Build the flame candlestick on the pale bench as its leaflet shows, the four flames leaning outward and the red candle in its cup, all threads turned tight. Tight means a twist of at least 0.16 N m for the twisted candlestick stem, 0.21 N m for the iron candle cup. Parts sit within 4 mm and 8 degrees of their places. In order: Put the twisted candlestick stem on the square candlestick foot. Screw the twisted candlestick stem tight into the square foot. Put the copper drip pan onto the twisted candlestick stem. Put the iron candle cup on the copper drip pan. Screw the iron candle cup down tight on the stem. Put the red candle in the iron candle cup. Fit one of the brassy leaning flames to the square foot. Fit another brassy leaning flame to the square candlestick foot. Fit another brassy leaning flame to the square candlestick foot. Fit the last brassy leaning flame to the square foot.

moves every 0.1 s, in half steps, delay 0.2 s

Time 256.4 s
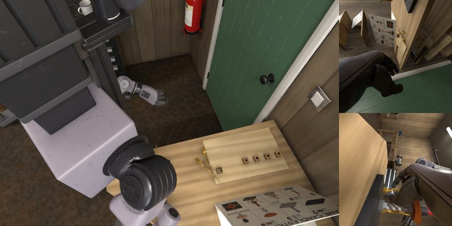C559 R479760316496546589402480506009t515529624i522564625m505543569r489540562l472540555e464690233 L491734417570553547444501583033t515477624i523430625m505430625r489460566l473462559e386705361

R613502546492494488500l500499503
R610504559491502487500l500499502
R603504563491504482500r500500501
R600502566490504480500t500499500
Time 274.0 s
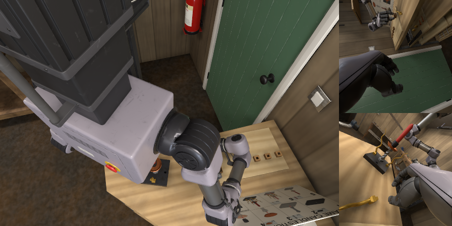C559 R535757348469593520405469496017t515524624i522568625m505544574r489540566l473538559e544700275 L471734431551553568419501559033t515477624i523430625m505430625r489460566l473462559e392705343

R518494469535460503500
R517494467538466499500
R516498465538476496500
R513506467537484497500
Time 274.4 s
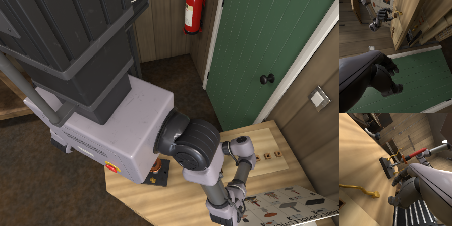C559 R539756343459585533412473460017t515524624i522569625m505544574r489540566l473538559e548697273 L471734431551553568419501559033t515477624i523430625m505430625r489460566l473462559e392705343

R504522485524492499500
R496536500513496498500
R493526508
R497510504
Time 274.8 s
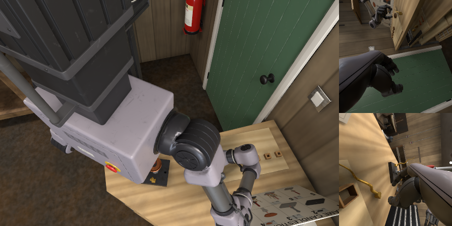C559 R540759339456577547417485447017t515524624i522569625m505544574r489540566l473538559e548695269 L472734431551553568419501559033t515477624i523430625m505430625r489460566l473462559e392705343

hold
hold
hold
R497518504
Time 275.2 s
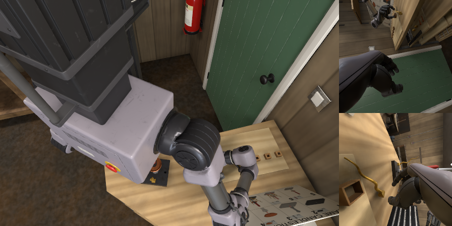C559 R540761339456576547417486446017t515524624i522569625m505544574r489540566l473538559e548696270 L471734431551553568419501559033t515477624i523430625m505430625r489460566l473462559e392705343

R495534507497500499500
R490540512
R492536511
R493530508
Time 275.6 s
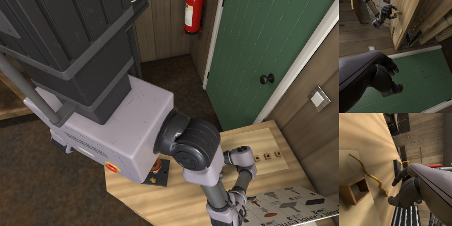C559 R539767341456577546417485446017t515524624i522569625m505544574r489540566l473538559e545698273 L471734431550553568419501559033t515477624i523430625m505430625r489460566l473462559e392705343

R494522505
R496512502
hold
hold
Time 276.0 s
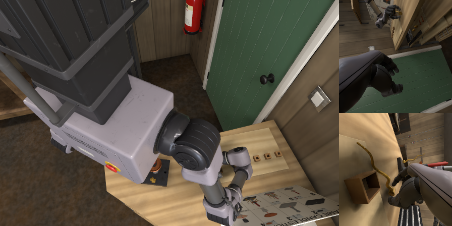C559 R537772342456577546417485446017t515524624i522569625m505544574r489540566l473538559e544700277 L471734431551553568419501559033t515477624i523430625m505430625r489460566l473462559e392705343

hold
Rt500503500i500499500
Rt500506500i500496500
Rt500509500i499492500
Rt500510500i499490500
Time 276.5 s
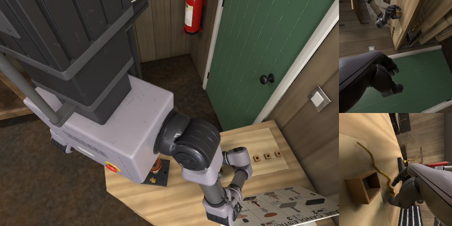C559 R537772342456577546417485446014t515527624i522567625m505544574r489540566l473538559e544700277 L471734431551553568419501559033t515477624i523430625m505430625r489460566l473462559e392705343

Rt500504500i500495500
Rt500500499i500499500
Rt501508497i499491497m500500499r500500499l500500499
Rt502518494i499483493m500500497r500500497l500500497
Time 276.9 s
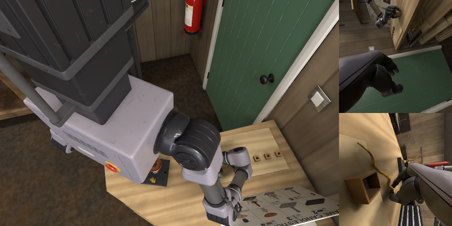C559 R537772342456577546417485446005t515532625i522561626m505544574r489540566l473538559e544700277 L471734431551553568419501559033t515477624i523430625m505430625r489460566l473462559e392705343

Rt503524491i498477489
R501494502m500500497r500500497l500500498
R501486502m500500497r500500497l500500498
R500478500m500500497l500500498
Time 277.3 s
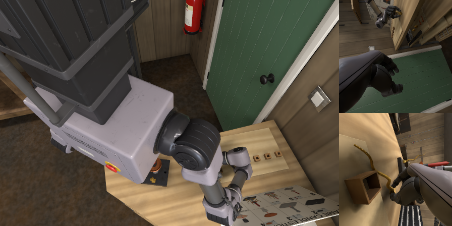C559 R537771342456577546417485446002t512535624i521559625m505544571r489540563l473538556e544700277 L471734431551553568419501559033t515477624i523430625m505430625r489460566l473462559e392705343

R499474498t507522491m500500497r500500497l500500498
R502474499
R502478499m500500497r500501497l500501498
R500488500
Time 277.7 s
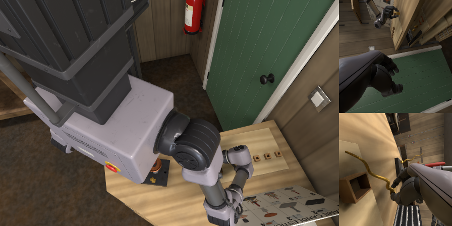C559 R537766342457577546417486446002t512535623i522559625m505544567r489540559l473538554e545699274 L471734431551553568419501559033t515477624i523430625m505430625r489460566l473462559e392705343

Rt507522492i498478490m500500497r500501498l500501498
hold
hold
R504478504495506503500m500501499r500501499l500501499
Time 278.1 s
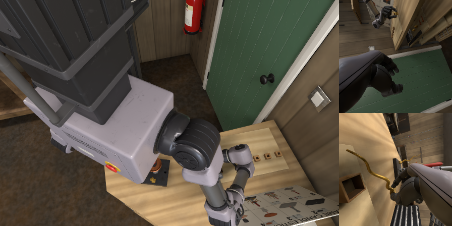C559 R537765342456577546417485446002t513535624i521559625m505544564r488542557l473539552e545699273 L471734431551553568419501559033t515477624i523430625m505430625r489460566l473462559e392705343

R510458511487514504500
R522462518479522506500
R529478521473530509500
R532490524471532510500
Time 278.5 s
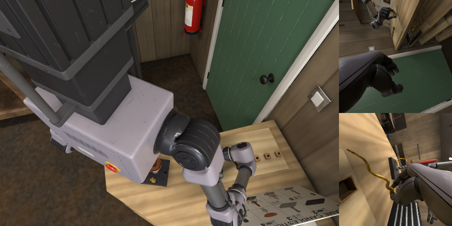C559 R540759344459580543413478456002t513534624i521559625m505545563r488542556l472540551e548697273 L471734431551553568419501559033t515477624i523430625m505430625r489460566l473462559e392705343

R536496522470534508500
R547500521472534503500
R552502519473534500500t507523491
R557500516470536499500
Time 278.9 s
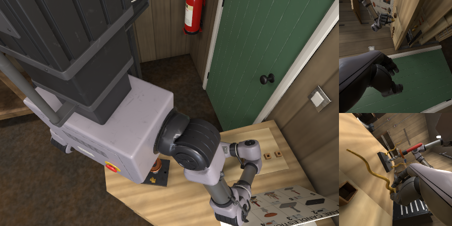C559 R548758349464587535407467485002t513534624i521559625m505545563r488542556l472540551e552697277 L471734431551553568419501559033t515477624i523430625m505430625r489460566l473462559e392705343

R560498512470536499500
R562498507470536499500
R556496505473534500500
R554494500472534503500
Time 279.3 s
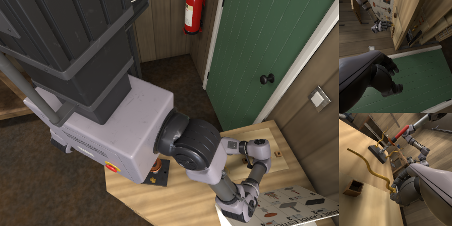C559 R561758351472593523407467518002t513534624i521559625m505545563r488543556l472540551e558695279 L471734431551553568419501559033t515477624i523430625m505430625r489460566l473462559e392705343

R551492499470534504500t508523491
R550490497470534504500
R549490495471534505500
R548490494472534507500
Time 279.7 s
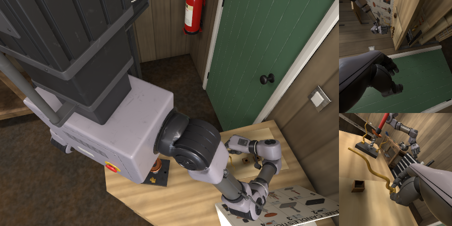C559 R573757351473596509417472547003t514534624i522559625m505545563r488543556l472540551e563692280 L471734431551553568419501559033t515477624i523430625m505430625r489460566l473462559e392705343

R550490493472536507500
R549490491474536506500
R550490488476536505500
R550490488477536507500
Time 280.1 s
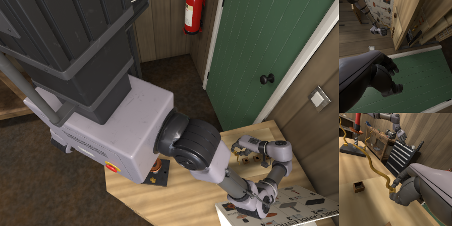C559 R583755349469595497434480572003t515534624i522559625m505545563r488543556l472540551e568688281 L471734431551553568419501559033t515477624i523430625m505430625r489460566l473462559e392705343

R547490490476538510500
R540492491476538510500
R538494490478538509500
R531496491479536511500
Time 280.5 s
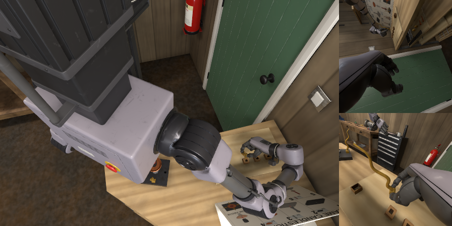C559 R593752346460591490458492591003t515534624i522559625m505545563r488543556l472540551e572685281 L471734431551553568419501559033t515477624i523430625m505430625r489460566l473462559e392705343

R528500493479536513500
R521506494479536513500
R519510493479536513500
R513516494482532513500
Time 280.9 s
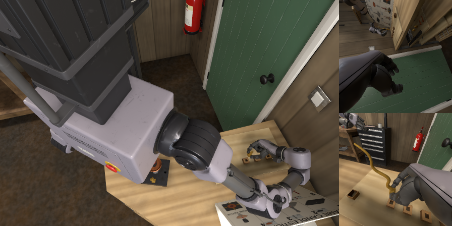C559 R599752344449585488485505599003t515534624i522559625m505545563r488543556l472540551e574683280 L471734431551553568419501559033t515477624i523430625m505430625r489460566l473462559e392705343

R506524495484526513500
R494536496489516505500
R487540497
R489528496
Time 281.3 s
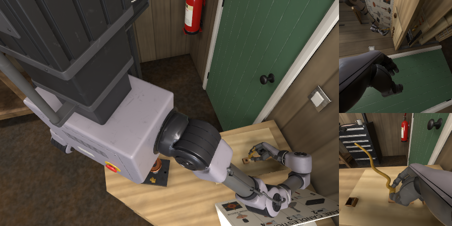C559 R600757343440579490504516599003t515534624i522559625m505545563r488543556l472540551e573685282 L471734431551553568419501559033t515477624i523430625m505430625r489460566l473462559e392705343

hold
hold
hold
hold
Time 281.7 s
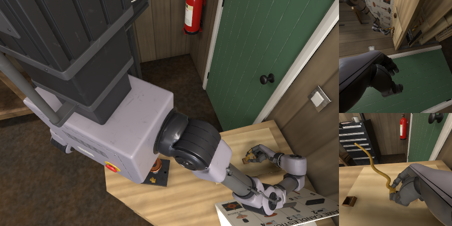C559 R598761343440579489504516599003t515534624i522559625m505545563r488542556l472540551e571686283 L471734431551553568419501559033t515477624i523430625m505430625r489460566l473462559e392705343

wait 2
R501502502503500501500
R501504502505498502500
R501506502
R501508502502500499500
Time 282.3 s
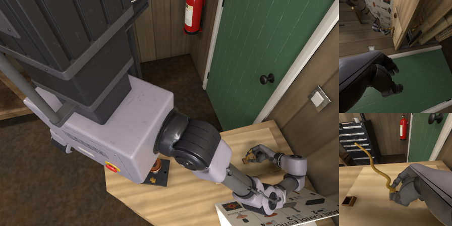C559 R598761343440579491503514599003t515534624i522559625m505545563r488543556l472540551e571686284 L471734431551553568419501559033t515477624i523430625m505430625r489460566l473462559e392705343

R500510500
R500512500
R500510500
R500510500
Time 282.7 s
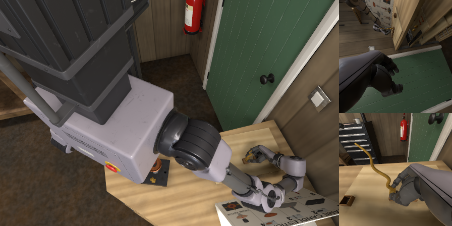C559 R599763343440579491503514599003t515534624i522559625m505545563r488543556l472540551e571687286 L471734431551553568419501559033t515477624i523430625m505430625r489460566l473462559e392705343

R500510500
R501510502
R502510499
R500510500
